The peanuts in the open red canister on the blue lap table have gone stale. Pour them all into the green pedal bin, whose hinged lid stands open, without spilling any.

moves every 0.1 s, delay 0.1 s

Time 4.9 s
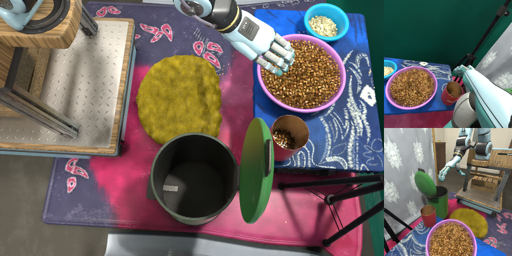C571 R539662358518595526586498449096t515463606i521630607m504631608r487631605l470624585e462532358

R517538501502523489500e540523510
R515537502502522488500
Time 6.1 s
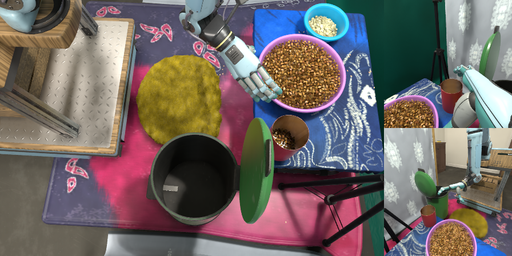C571 R551694358572569500523475406096t515463606i521630607m504631608r487631605l470624585e509577368

R502529496502517481500
R502529494502516481500
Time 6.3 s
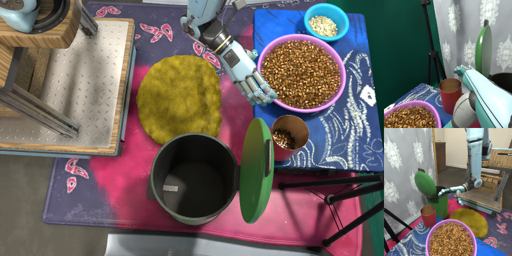C571 R551697357577563495514475404096t515463606i521630607m504631608r487631605l470624585e511581369

R501528493503516481500
R501528491503515480500
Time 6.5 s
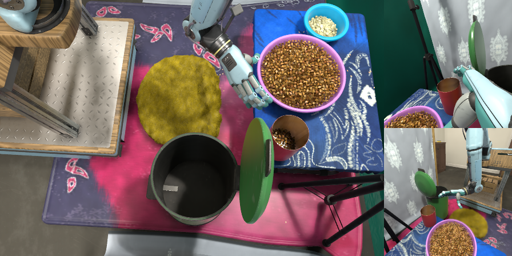C571 R552701356583555488503475403096t515463606i521630607m504631608r487631605l470624585e515591370

R501528489503515480500
R501529487503515480500
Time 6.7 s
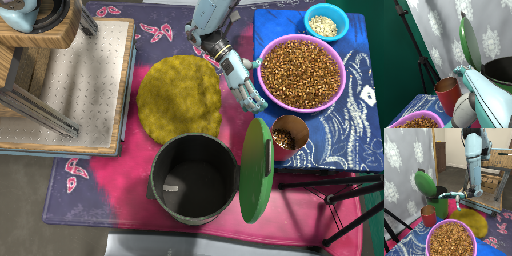C571 R552705354587545482492477403096t515463606i521630607m504631608r487631605l470624585e518599370

R500529485504515480500
R500529482504515480500e505536506
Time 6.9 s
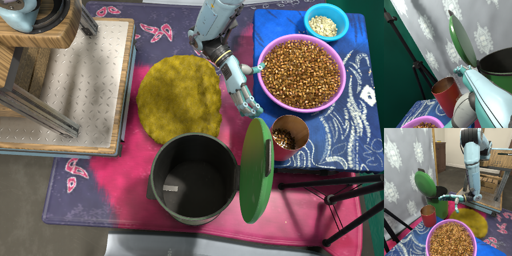C571 R552709352590536475481481404096t515463606i521630607m504631608r487631605l470624585e519608370

R500529479504514480500e503534512
R501528476504513482500e502529509
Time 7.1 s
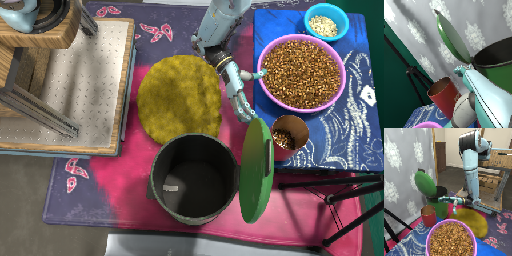C571 R552713348591526468471486405096t515463606i521630607m504631608r487631605l470624585e520616369

R501527475504512484500
R501524476504510488500
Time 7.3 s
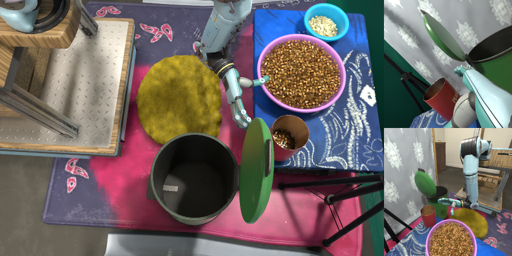C571 R552716344591517462463491408096t515463606i521630607m504631608r487631605l470624585e521622372

R500518481503507491500
R500512487502504495500
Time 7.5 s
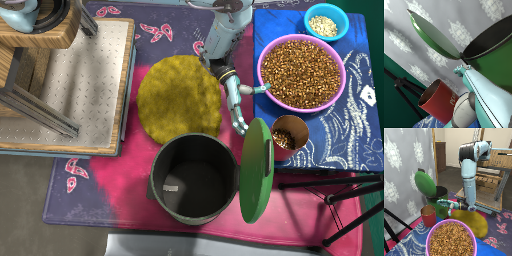C571 R552720339589511456456497410096t515463606i521630607m504631608r487631605l470624585e521629370

hold
hold
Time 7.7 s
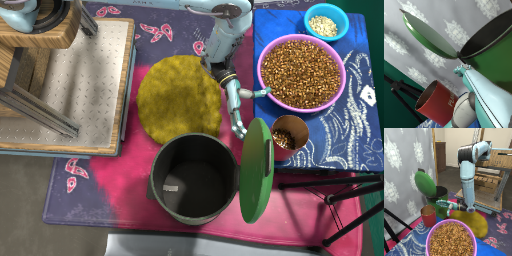C571 R552721338589509455455499411096t515463606i521630607m504631608r487631605l470624585e521630369

hold
hold
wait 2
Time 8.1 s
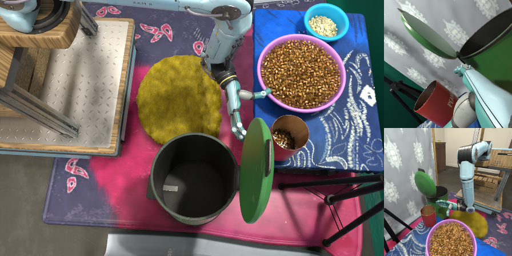C571 R552722338589509455455499411096t515463606i521630607m504631608r487631605l470624585e521631368

R501503500
R501504500
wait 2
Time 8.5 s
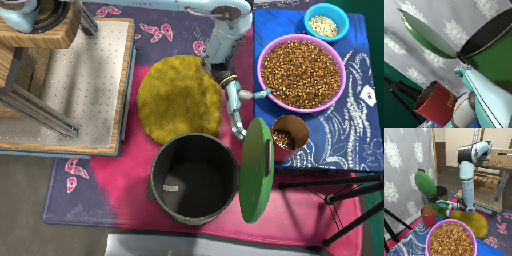C571 R552722338589509455455499411096t515463606i521630607m504631608r487631605l470624585e521631368

hold
R505502499
R510502497t500502502i500498502m500498502r500498501l501500500
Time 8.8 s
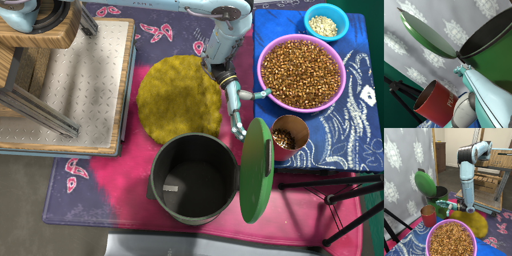C571 R552722338589509455455499411096t515463606i521630607m504631608r487631605l470624585e521631368

R517500491m500499501
R523499485501500500500t500506504i500496502m500498501r500496504l501498503
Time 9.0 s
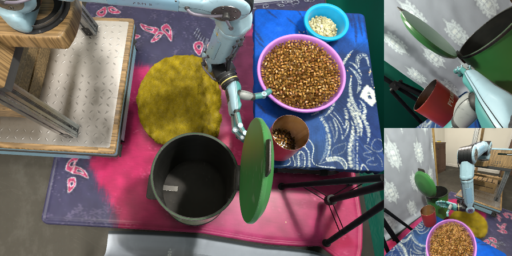C571 R554722337589509455455499411096t515464607i521629608m504630609r487630605l470623585e521631368

R526500479t500502502i500497503m500497503r500498502
R526503475502499501500t500503503i500496503m500495504r500496504l501497503
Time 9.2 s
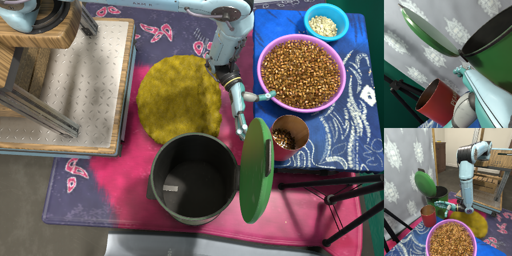C571 R557722335589509455455499411096t515466608i521628609m504629609r487628606l470623586e521631367

R524507475t500502503
R522509477t500503501i500497501m500499500
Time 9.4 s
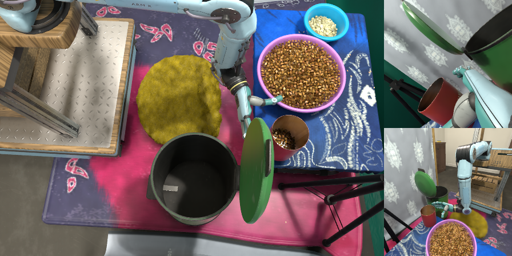C571 R561722332589510455455500411096t515468610i521626611m504627612r487627608l471621588e520630365

R519512481t500508505i500495503m500497501
R517514485t500500501i500500501m500499501
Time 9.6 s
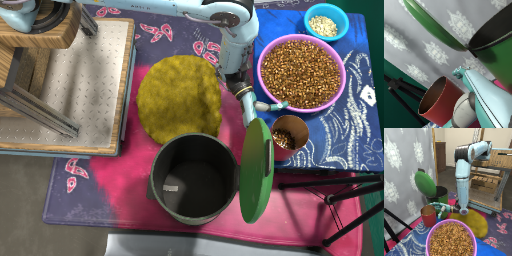C571 R566723327589510456456500410096t515470611i521623612m504625613r487625610l471620589e520632363

R514513489t500499500i500501500m500499501
R511512493t500504502i500497501m500498501r500494504l501495505
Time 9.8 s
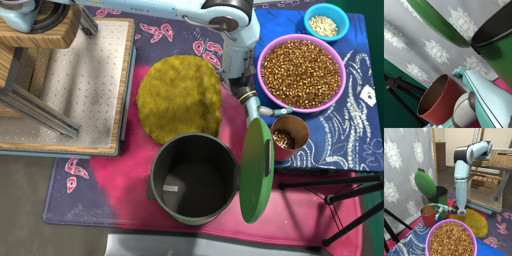C571 R568725324589510456456500410096t515472614i521622613m504623614r487625610l471620589e520634362

R508510496t500500499i500497502m500498502r500496503l500500501
R506507497t500502501i500496503m500496503r500495504l501498502
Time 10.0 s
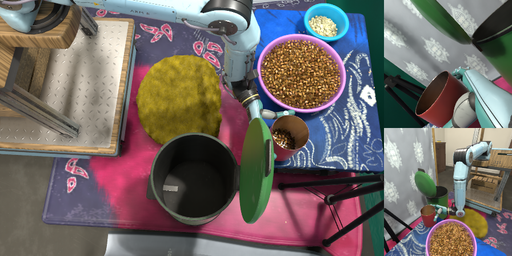C571 R570726323589511456456500410096t515473614i521621614m504623614r487622612l471618591e520636362

Rm500497503r500495503l500497503
Ri500497503m500496504r500495504
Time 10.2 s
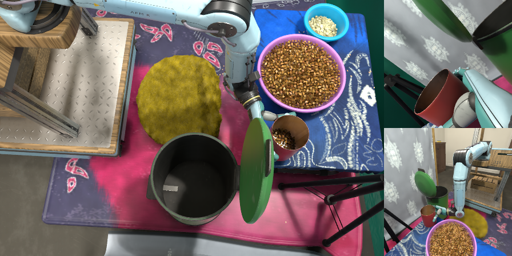C571 R571727323589510456456500410096t515473614i521619616m504621616r488620614l472618591e519636362

Rt500500501i500496503m500496504r500495503l500497503
Ri500496503m500495503r500495503l500496504
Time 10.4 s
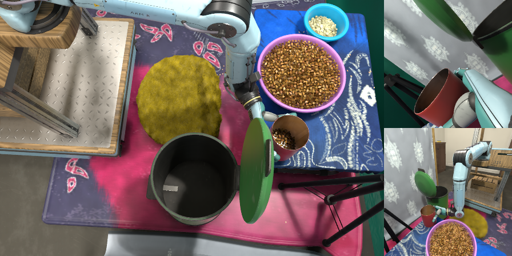C571 R571727323589511456456500410096t515474614i521618617m504619618r488616616l471615594e519636362

Rt500501501i500494504m500494504r500494503l500495504
Rt500502501i500495503m500494503r500495503l500495504
